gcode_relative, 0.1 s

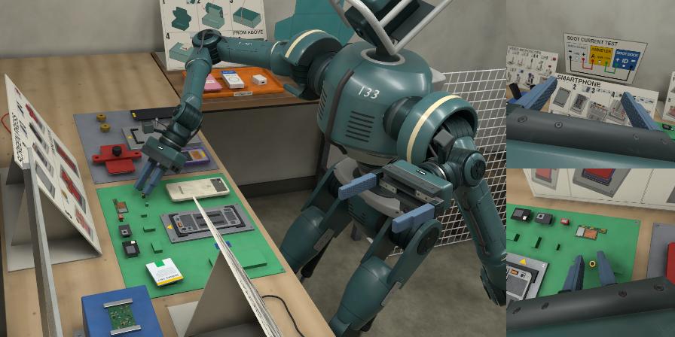R 503 -264 32, 65 14 -75, 21 -98 0, 23. L 432 383 356, 99 -3 -11, -4 -99 -13, 110. Base. Camera 1058 868 862, -53 -67 -51, -82 57 10

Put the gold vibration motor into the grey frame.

T1 G91 G1 X0.0 Y0.1 Z-1.4
